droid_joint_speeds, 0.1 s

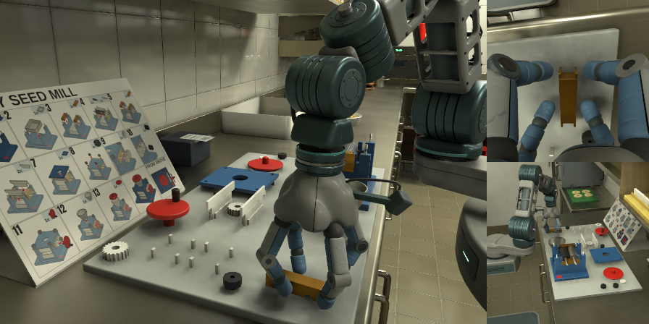R joints 28 -90 24 106 0 50 24, 386 260 889, 0 0 -100, 79 62 0, 56, tips 0 -37 157, 38 0 157, 0 38 157, -38 0 157. Torso joints 572. Base. Camera 308 717 1199, 35 -89 -30, -93 -37 1

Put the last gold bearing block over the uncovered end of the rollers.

[0.00, 0.00, 0.00, 0.00, 0.00, 0.00, 0.00, 0.69, 0.000, 0.041, 0.000, -0.051, 0.000, 0.001, 0.000, -0.051, 0.001, 0.041, 0.000, 0.001, 0.000, 0.000, 0.000, 0.00]
